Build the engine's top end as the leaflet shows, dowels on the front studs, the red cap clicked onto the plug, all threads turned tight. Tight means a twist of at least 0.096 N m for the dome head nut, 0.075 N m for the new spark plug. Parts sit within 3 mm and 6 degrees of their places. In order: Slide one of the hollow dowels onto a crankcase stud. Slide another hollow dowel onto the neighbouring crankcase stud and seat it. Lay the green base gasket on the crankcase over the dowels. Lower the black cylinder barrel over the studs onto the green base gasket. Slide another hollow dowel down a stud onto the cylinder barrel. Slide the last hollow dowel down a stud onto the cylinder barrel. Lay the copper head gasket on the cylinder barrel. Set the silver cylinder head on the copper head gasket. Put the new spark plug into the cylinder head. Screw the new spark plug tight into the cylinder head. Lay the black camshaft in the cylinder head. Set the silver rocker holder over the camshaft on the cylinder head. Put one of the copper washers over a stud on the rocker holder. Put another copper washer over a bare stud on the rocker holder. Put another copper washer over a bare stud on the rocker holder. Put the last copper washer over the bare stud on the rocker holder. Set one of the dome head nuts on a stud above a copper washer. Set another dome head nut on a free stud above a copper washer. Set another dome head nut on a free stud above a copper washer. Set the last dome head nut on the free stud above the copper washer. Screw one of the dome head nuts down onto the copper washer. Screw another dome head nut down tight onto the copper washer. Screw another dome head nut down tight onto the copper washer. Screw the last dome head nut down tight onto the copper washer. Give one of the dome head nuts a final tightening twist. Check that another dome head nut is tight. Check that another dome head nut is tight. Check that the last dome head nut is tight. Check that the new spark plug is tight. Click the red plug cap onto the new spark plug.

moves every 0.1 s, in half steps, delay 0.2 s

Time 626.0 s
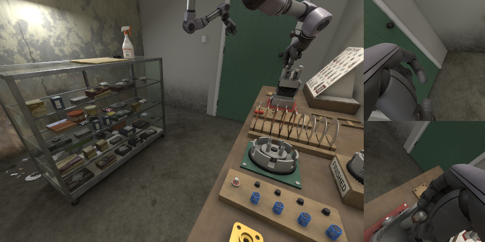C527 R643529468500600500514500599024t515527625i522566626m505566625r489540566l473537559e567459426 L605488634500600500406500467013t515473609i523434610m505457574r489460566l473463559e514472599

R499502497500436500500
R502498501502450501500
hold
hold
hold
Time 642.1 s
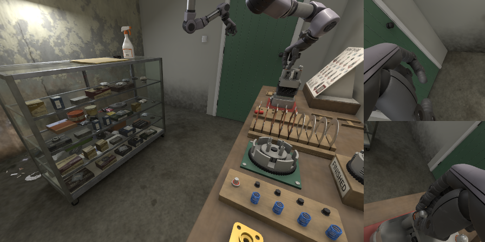C527 R643529467499600500484500599006t514535624i521558626m505554625r489540562l473538556e574461431 L605488634500600500406500467013t515473609i523434610m505457574r489460566l473463559e514472600

R500502500501604498500t503520492i499486495m500492496l500501498
R499502502499612497500t504521492r500501498l500501498
R498500504501610498500i499487495r500501498l500501498
R499500506501612498500t503516494i499488495m500496498
R502500505499612497500r500501499l500501499
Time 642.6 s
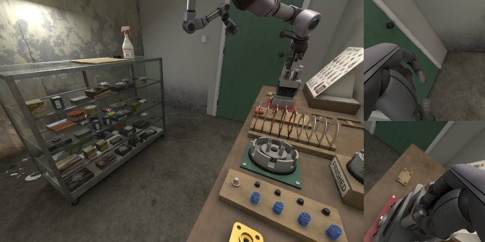C527 R643529467499600499570501571000t514540622i521556625m505547622r488541557l473539552e550462430 L605488634500600500406500467013t515473609i523434610m505457574r489460566l473463559e514472600

R502500505497614497500r500501499
R504498506498612499500
R505498504498614499500t506517493i499488496
R506500505498614499500
R506498505496614498500t505517494
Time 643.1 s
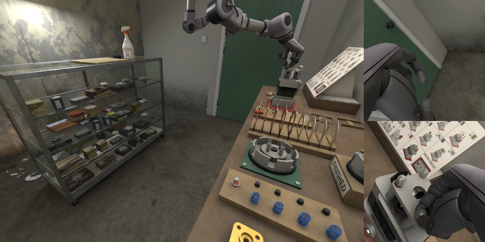C527 R643529467499600501599501487000t512541622i521555625m505545621r488542556l472540551e540470453 L605488634500600500406500467013t515473609i523434610m505457574r489460566l473463559e514472599

R509500504496612500500i499487495
R508500502497614501500t505518493m500499500
R509500500498612499500i499486495
R509498500498596499500
R509498500497576501500
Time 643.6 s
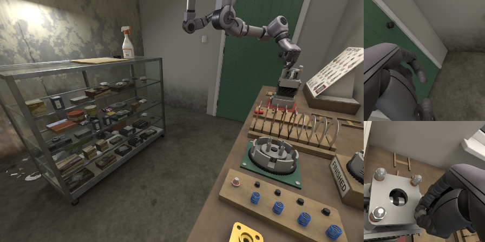C527 R643529468500600501527501404000t512540623i521555626m505544620r488543555l472540551e558475479 L605488634500600500406500467013t515473609i523434610m505457574r489460566l473463559e514472599

R508500497499548502500
hold
hold
Rt503518493m500500501
Rt503518493
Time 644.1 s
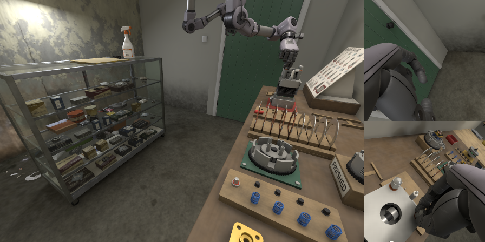C527 R643529468500600500481500402000t514541623i521556626m505542620r488543555l472540551e567474481 L605488634500600500406500467013t515473609i523434610m505457574r489460566l473463559e514472599

R503494495m500503503
R502488496m500504503
R502480496
R501472494
R499470493i499484494m500503501
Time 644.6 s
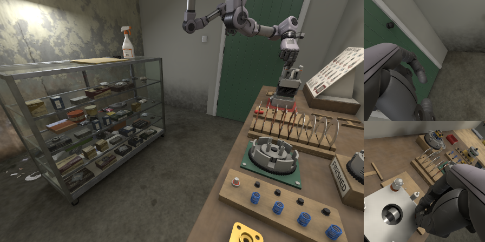C527 R644529468500600500481500402000t514540623i521556626m505539619r488543555l472540551e568474481 L605488634500600500406500467013t515473609i523434610m505457574r489460566l473463559e514472600

R496482500t502514494m500499500
R501488503t502515493
Rt502515494
Ri499487495m500499499
hold
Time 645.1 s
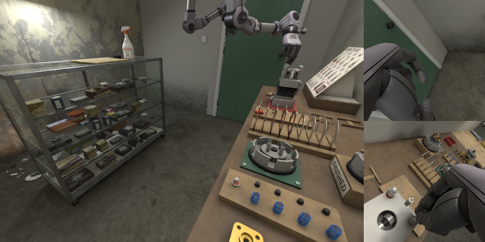C527 R644523467500600500481500402000t516545622i521553626m505542621r488543555l472540551e568474481 L605488634500600500406500467013t515473609i523434610m505457574r489460566l473463559e514472600

Rt502515493
Rt501510496i499489496m500501501r500501499l500501499
Rt500501499i500494498m500505503r500501498l500501498
Rt499497500i500496499m500506504r500501500l500500499
Ri500497499r500499503l500499502
Rm500506503r500498504l500498504
R499498502t499499500r500498504
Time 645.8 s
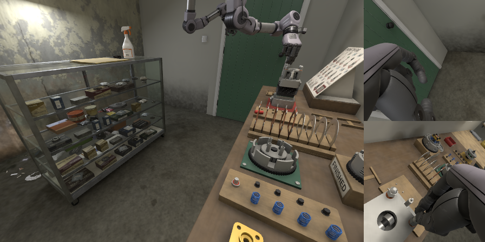C527 R644523467500600500481500402000t516543623i521553626m505544622r488544555l472541550e568474481 L605488634500600500406500467013t515473609i523434610m505457574r489460566l473463559e514472600

Rm500506503r500499503l500499502
Rl500500501
Rt500498500l500500501
hold
hold
Rm500504502
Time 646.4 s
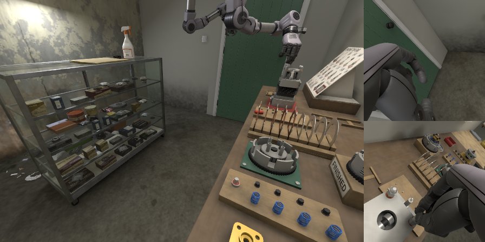C527 R644523468500600500481500402000t516543622i521553626m505544622r488541560l473539554e568474481 L605488634500600500406500467013t515473609i523434610m505457574r489460566l473463559e514472600

R499500502
hold
Rt500502499m500499500
Rm500499500
Ri500498500
Rt501502500i500498499
Rt501501500r500500501l500500501
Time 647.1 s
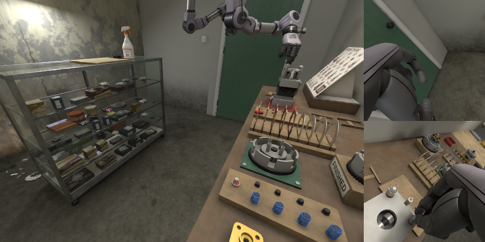C527 R644523468500600500481500402000t515540622i521552626m505549625r488541560l473539554e568474481 L605488634500600500406500467013t515473609i523434610m505457574r489460566l473463559e514472600

Rt501496501i500504500m500506500r500499503l500499502
Rt500489501i501512501m500513501r500499505l500499504
Rt500487501i501515500m500516500r500499505l500499504
hold
Rm500506500
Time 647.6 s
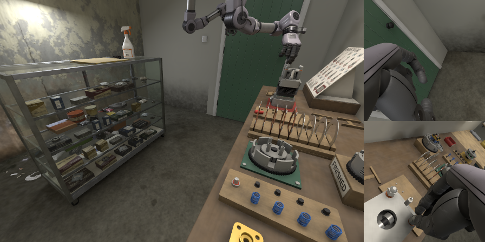C527 R644523468500600500481500402009t516534624i521558626m505558625r489540564l473538557e568474481 L605488634500600500406500467013t515473609i523434610m505457574r489460566l473463559e514472600

hold
hold
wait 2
R500504500
R500508500
R500514500
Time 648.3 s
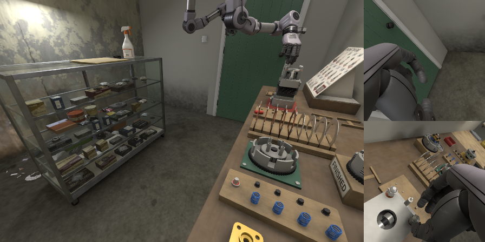C527 R644523468500600500481500402025t516527624i522567625m505566625r489540566l473538559e568474481 L605488634500600500406500467013t515473609i523434610m505457574r489460566l473463559e514472600

R500518500
R500520500
R498518499501500498500
R498516499
R500512500
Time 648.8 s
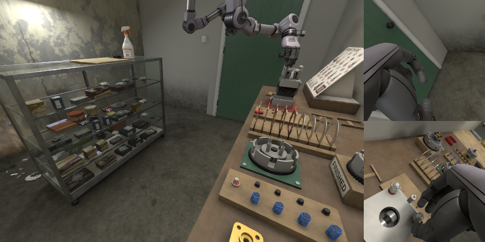C527 R644527468500600500481500402025t516527624i522567625m505566625r489540566l473538559e568474481 L605488634500600500406500467013t515473609i523434610m505457574r489460566l473463559e514472600

hold
hold
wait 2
R500500500500498500500
R498500499500496500500
R498500499500494500500
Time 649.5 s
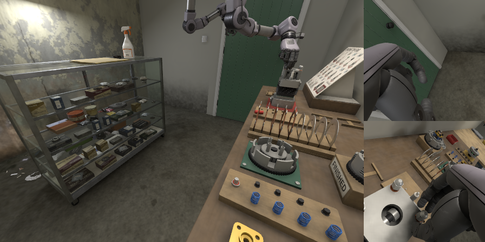C527 R644529468500600500481500402025t516527624i522567625m505566625r489540566l473538559e568474481 L605488634500600500406500467013t515473609i523434610m505457574r489460566l473463559e514472600

R500500500500486500500
R499500502500474500500
R499500502500454500500
R500502500500432500500
R498500499500412500500
